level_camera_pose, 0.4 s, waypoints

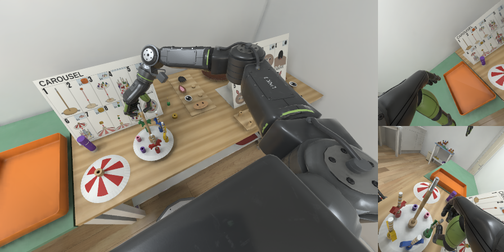R -195 430 365, 2 99 -15, -84 -7 -54, 12, tips 18 28 106, 17 66 108, 6 44 74, -10 40 66, -21 39 59. L -570 190 -32, 1 100 -1, 48 -1 -88, 96, tips 15 12 123, 21 -106 124, 4 -106 125, -13 -107 122, -28 -104 102. Base. Head -29 54. Camera 586, 0 81 58, 100 0 0
R451607341502599485416493446012t500500500i500500500m500500500r500500500l500500500 L358547242501600499548499412096t500500500i500500500m500500500r500500500l500500500 B500500500 E500500

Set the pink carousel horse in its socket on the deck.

R463601345501599488416494447012r500500499l501500501 L358547242500600499548499412096
